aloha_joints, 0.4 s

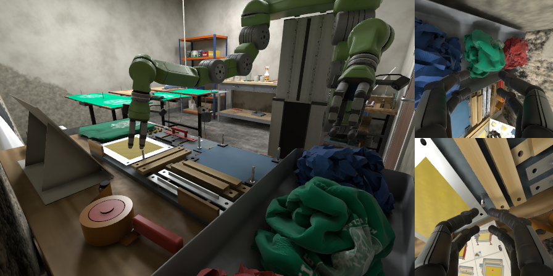R joints 6 44 26 30 142 107 80, 719 -279 101, 18 -10 -98, 49 87 1, 16, tips 19 -16 147, 18 16 147, -18 16 146, -18 -16 147. L joints 18 16 -5 141 131 149 -70, 521 289 227, 64 1 -76, 76 1 64, 49, tips 18 33 146, 18 -32 146, -18 -32 146, -18 33 146. Torso joints 718. Base. Camera 1051 349 356, -71 -62 -33, -66 75 -1
[0.311, 0.284, -0.081, 2.459, 2.285, 2.597, -1.214, 0.39, 0.018, 0.033, 0.146, 0.018, -0.032, 0.146, -0.018, -0.032, 0.146, -0.018, 0.033, 0.146, 0.097, 0.761, 0.445, 0.524, 2.472, 1.860, 1.391, 0.13, 0.019, -0.016, 0.147, 0.018, 0.016, 0.147, -0.018, 0.016, 0.146, -0.018, -0.016, 0.147, 0.718, 0.000, 0.000, 0.000]

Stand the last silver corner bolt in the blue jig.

[0.311, 0.284, -0.081, 2.459, 2.286, 2.595, -1.213, 0.39, 0.018, 0.033, 0.147, 0.018, -0.033, 0.146, -0.018, -0.033, 0.146, -0.018, 0.033, 0.146, 0.094, 0.750, 0.402, 0.534, 2.493, 1.798, 1.427, 0.07, 0.019, -0.011, 0.147, 0.018, 0.012, 0.147, -0.018, 0.012, 0.146, -0.018, -0.011, 0.147, 0.718, 0.000, 0.000, 0.000]
